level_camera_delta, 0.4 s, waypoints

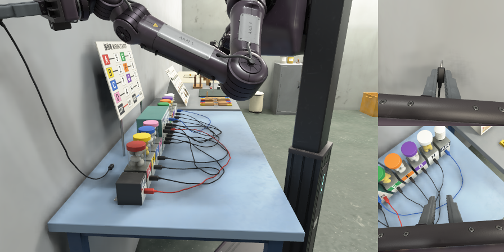R 119 177 1427, -41 85 34, 63 0 78, 20. L -349 -54 519, -78 17 -61, -63 -18 75, 13. Base. Camera 462, 0 31 95, 100 0 0

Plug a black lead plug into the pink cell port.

R500500500 L509449489488503491487 B500500500
